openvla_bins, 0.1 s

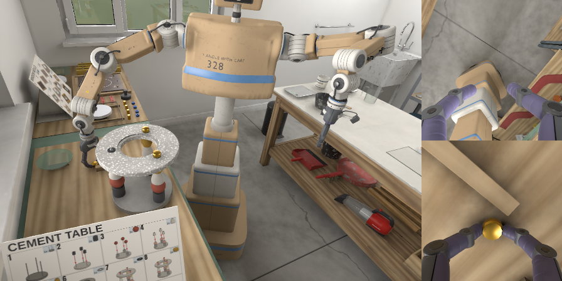R -549 105 1188, -8 81 59, -46 49 -74, 23, tips 0 -19 145, 0 20 146. L 425 -2 972, -9 81 58, -51 47 -72, 42, tips 0 29 146, 0 -29 146. Base. Camera 1634, 8 -81 -59

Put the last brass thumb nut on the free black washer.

129 124 124 128 125 126 17 128 128 128 128 128 128 128 128 128 128 128 128 85 128 128 128 128 128 128 128 128 128
